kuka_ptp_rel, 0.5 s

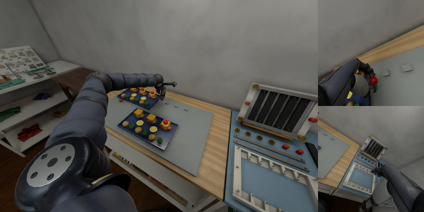R joints 129 51 -74 135 104 -102 86, 334 -152 369, 0 0 -100, 100 0 0, 96, tips 15 -12 123, 21 106 124, 4 106 125, -13 107 122, -28 104 102. L joints 96 59 -111 74 65 -51 59, 653 486 81, 1 0 -100, -87 -50 -1, 22, tips 15 -26 124, 24 -62 126, 6 -63 125, -10 -41 61, -22 -40 56. Torso joints 660. Base. Camera 114 56 562, 59 50 -63, 65 -76 0

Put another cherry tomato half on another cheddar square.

R: PTP_REL {A1 0.04, A2 -0.05, A3 0.01, A4 0.01, A5 0.03, A6 -0.01, A7 0.06}
L: PTP_REL {A1 3.00, A2 18.00, A3 1.99, A4 31.88, A5 -10.72, A6 -10.56, A7 9.87}
L: GRIP(7.0)
